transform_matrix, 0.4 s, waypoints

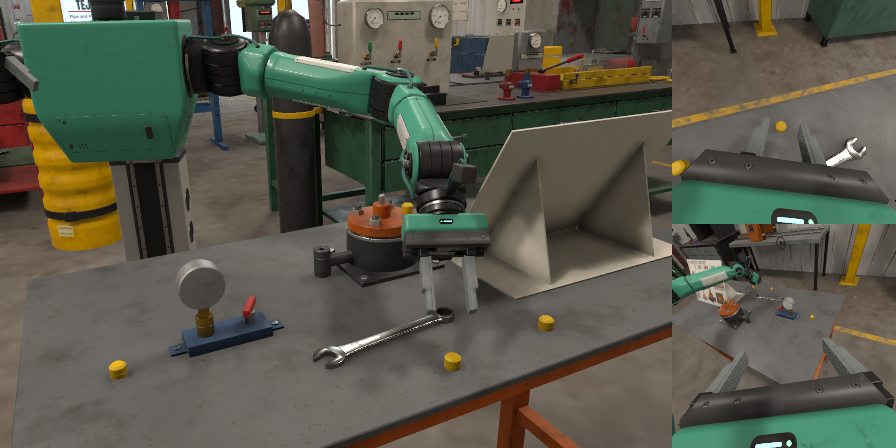R 444 -81 336, 47 70 -53, 82 -58 -4, 110. L 771 575 78, 71 -7 -70, -10 -99 0, 42. Base. Camera 1394 374 426, -94 8 -35, 9 100 -2
right matrix: 0.334 0.816 0.472 0.444 0.413 -0.577 0.705 -0.081 0.847 -0.041 -0.530 0.336; gripper: 0.110
left matrix: 0.699 -0.104 0.707 0.771 -0.074 -0.995 -0.073 0.575 0.711 -0.002 -0.703 0.078; gripper: 0.042
base: 0.000 0.000 0.000

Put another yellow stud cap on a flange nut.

right matrix: 0.336 0.816 0.471 0.445 0.413 -0.577 0.704 -0.081 0.846 -0.042 -0.531 0.336
left matrix: 0.699 -0.104 0.708 0.797 -0.075 -0.995 -0.073 0.573 0.711 -0.002 -0.703 0.022
